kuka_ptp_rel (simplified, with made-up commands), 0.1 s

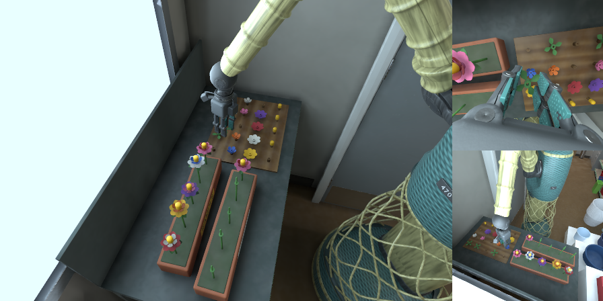R joints 141 13 -19 108 4 -30 25, 667 -477 175, 1 -1 -100, -78 -63 0, 32. Torso joints 639. Base. Camera 808 222 912, -13 -62 -78, -97 22 -2

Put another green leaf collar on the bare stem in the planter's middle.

PTP_REL {A1 0.63, A2 -2.20, A3 0.79, A4 0.65, A5 1.45, A6 -0.48, A7 2.27}
GRIP(29.2)
